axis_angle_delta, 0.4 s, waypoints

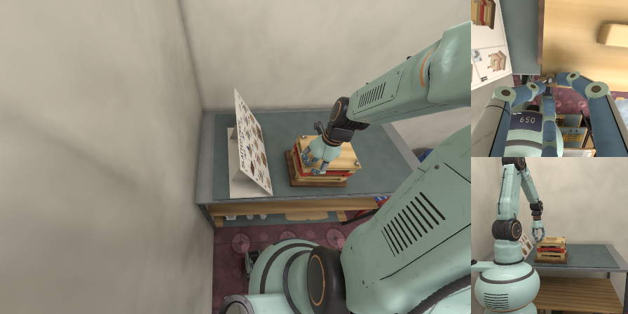R 339 -97 195, 1 0 -100, -48 -88 0, 26, tips 0 -15 147, 25 5 148, -20 11 147. Base. Camera 38 206 737, 54 -3 -84, -5 -100 0

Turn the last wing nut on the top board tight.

position: 0.8 -0.7 0.5; rotation: 0.00 0.00 1.00 36.3; gripper: 4.0; thumb: 0.0 -1.2 -0.1; index: 0.8 0.7 -0.1; middle: -1.0 0.6 0.0
base: 0.0 0.0 0.0
